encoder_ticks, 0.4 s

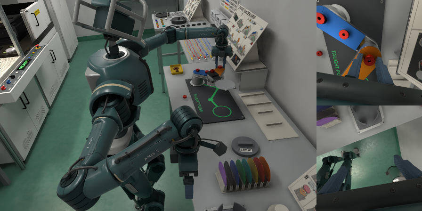R joints 100 99 -75 120 102 -111 24, 284 -445 263, 1 0 -100, -1 -100 0, 110. L joints 85 55 -80 70 -95 94 -80, 539 411 156, 0 0 -100, 100 -10 0, 31. Torso joints 440. Base. Camera 260 -862 837, -7 80 -60, 100 3 -9
3182,3172,1193,3418,3203,781,2322,110,3015,2671,1134,2849,973,3120,1133,31,440,0,0,2048

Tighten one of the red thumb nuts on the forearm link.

3182,3171,1194,3418,3204,780,2322,110,3025,2671,1118,2850,980,3115,1645,31,439,0,0,2048
